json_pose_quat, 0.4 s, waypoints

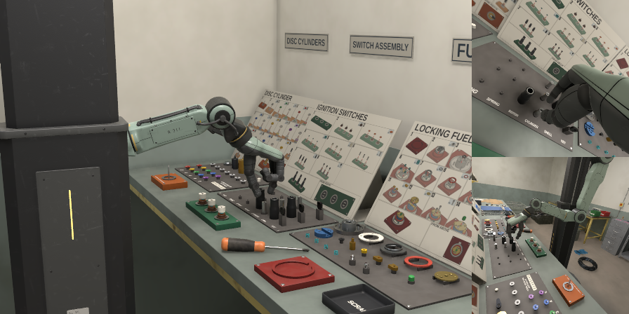R 44 -523 895, 0 -6 -100, 9 -99 6, 8, tips 20 36 149, 21 76 150, 8 53 89, -13 48 80. Base. Camera -1456 63 1347, 92 -31 -22, -32 -95 -1
{"arm": {"position": [0.044, -0.523, 0.895], "rotation": [0.029, 0.999, 0.046, 0.000], "gripper": 0.008, "thumb": [0.020, 0.036, 0.149], "index": [0.021, 0.076, 0.150], "middle": [0.008, 0.053, 0.089], "ring": [-0.013, 0.048, 0.080]}, "base": [0.000, 0.000, 0.000]}

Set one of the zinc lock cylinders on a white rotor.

{"arm": {"position": [0.044, -0.522, 0.859], "rotation": [0.029, 0.999, 0.045, 0.001], "index": [0.021, 0.075, 0.150]}, "base": [0.000, 0.000, -0.001]}
